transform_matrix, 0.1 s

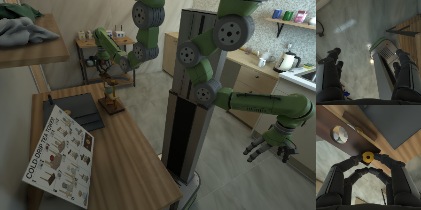R 62 -638 257, 0 0 -100, 43 -90 0, 21, tips 18 -18 147, 18 19 147, -18 7 142, -18 -6 142. L 53 462 238, 0 0 -100, 67 -74 0, 126, tips 18 74 147, 18 -74 147, -18 -74 147, -18 74 147. Base. Camera 722 396 791, -65 -51 -57, -65 76 7
right matrix: 0.901 0.433 0.001 0.062 0.433 -0.901 -0.003 -0.638 0.000 0.003 -1.000 0.257; gripper: 0.021; thumb: 0.018 -0.018 0.147; index: 0.018 0.019 0.147; middle: -0.018 0.007 0.142; ring: -0.018 -0.006 0.142
left matrix: 0.740 0.673 0.000 0.053 0.673 -0.740 0.000 0.462 0.000 0.000 -1.000 0.238; gripper: 0.126; thumb: 0.018 0.074 0.147; index: 0.018 -0.074 0.147; middle: -0.018 -0.074 0.147; ring: -0.018 0.074 0.147
base: 0.000 0.000 0.000

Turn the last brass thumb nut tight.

right matrix: 0.998 -0.058 0.000 0.060 -0.058 -0.998 -0.002 -0.629 0.000 0.002 -1.000 0.256; gripper: 0.006; thumb: 0.018 -0.007 0.142; index: 0.017 0.001 0.140; middle: -0.018 0.003 0.141; ring: -0.018 -0.002 0.141
left matrix: 0.740 0.673 -0.001 0.053 0.673 -0.740 -0.002 0.463 -0.001 0.001 -1.000 0.237
